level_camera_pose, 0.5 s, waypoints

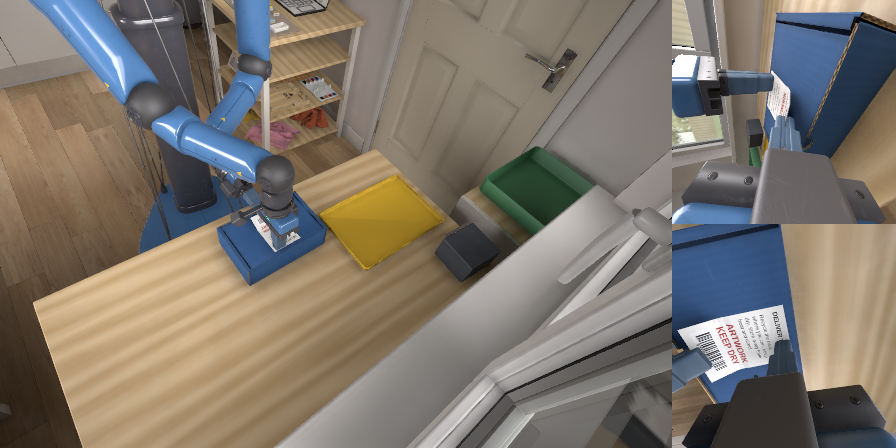R -35 748 494, 5 100 -6, 62 -7 -78, 0. L -85 746 586, 68 41 -61, -26 91 32, 0. Base. Camera 834, 11 79 60, 99 -14 0
R491687374505600494562493422000 L479686396568541439474591532000 B500500500

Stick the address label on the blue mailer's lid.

R491688374505600494562492422000 L479686396567540437475591532009
